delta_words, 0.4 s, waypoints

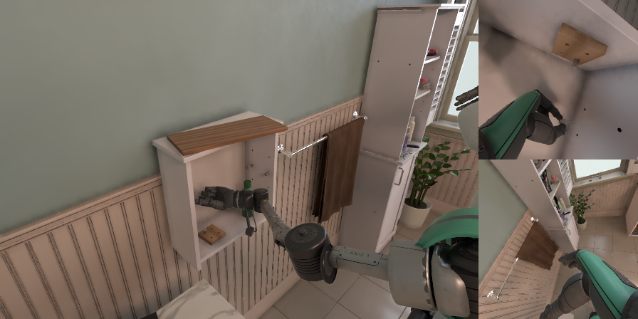R 718 274 941, -77 57 30, 58 41 70, 96, tips 15 -12 123, 21 106 124, 4 106 125, -13 107 122, -28 104 102. L -158 558 804, -92 -27 -27, 38 -51 -77, 0, tips 15 -36 124, 16 -59 126, 7 -44 64, -10 -42 57, -22 -41 52. Camera 704, -1 45 89, 100 2 0

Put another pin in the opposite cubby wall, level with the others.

R right 0 tipaway 0 L left 19 up 20 near 6 tipnear 8 ccw 2 tipleft 13 close 1t501492498i501509497m500500500r500500500l500500500
